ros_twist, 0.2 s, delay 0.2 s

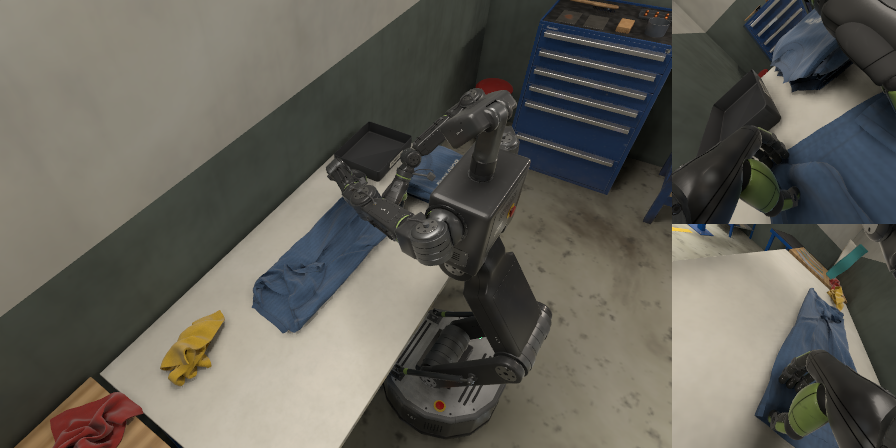R 351 -146 18, 0 0 -100, 4 100 0, 39, tips 15 20 124, 21 73 125, 4 74 125, -13 75 122, -28 77 110. L 540 -159 17, 0 0 -100, 1 100 0, 42, tips 15 -18 124, 21 -75 125, 4 -75 125, -12 -76 122, -28 -78 109. Base. Camera -262 954 1294, 44 -53 -73, -80 -59 -6

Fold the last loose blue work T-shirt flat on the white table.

right_twist: {linear: {x: 0.001, y: 0.006, z: -0.001}, angular: {x: 0.00, y: 0.00, z: 0.00}}
right_gripper: {position: 0.025}
right_thumb: {thumb_x: 0.005, thumb_y: 0.070, thumb_z: -0.016}
right_index: {index_x: 0.002, index_y: -0.035, index_z: -0.012}
right_middle: {middle_x: 0.000, middle_y: -0.020, middle_z: -0.004}
right_ring: {ring_x: 0.000, ring_y: -0.010, ring_z: 0.000}
right_little: {little_x: 0.000, little_y: -0.010, little_z: 0.000}
left_twist: {linear: {x: -0.001, y: 0.011, z: 0.000}, angular: {x: 0.00, y: 0.00, z: 0.00}}
left_gripper: {position: 0.028}
left_thumb: {thumb_x: 0.005, thumb_y: -0.061, thumb_z: -0.010}
left_index: {index_x: 0.000, index_y: 0.032, index_z: -0.005}
left_middle: {middle_x: 0.000, middle_y: 0.018, middle_z: -0.005}
left_ring: {ring_x: 0.000, ring_y: 0.010, ring_z: 0.000}
left_little: {little_x: 0.000, little_y: 0.010, little_z: 0.000}
cmd_vel: {linear: {x: 0.000, y: 0.000}, angular: {z: 0.00}}
